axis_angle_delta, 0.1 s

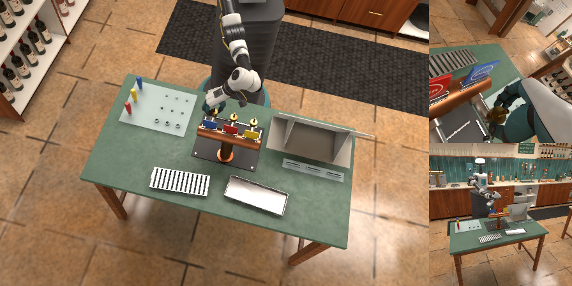R 619 -252 232, 0 0 -100, 13 -99 0, 24, tips 16 26 124, 23 65 125, 6 65 125, -10 42 56, -22 41 51. Base. Camera 1432 -407 1552, -45 10 -89, 10 99 6

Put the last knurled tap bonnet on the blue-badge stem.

position: 0.0 0.1 0.0; rotation: 0.02 0.02 1.00 3.0; gripper: 0.9; thumb: 0.0 0.4 -0.1; index: 0.0 -0.3 -0.1; middle: 0.0 -0.2 -0.1; ring: -0.1 0.0 0.1; little: 0.1 -0.1 0.0
base: 0.0 0.0 0.0
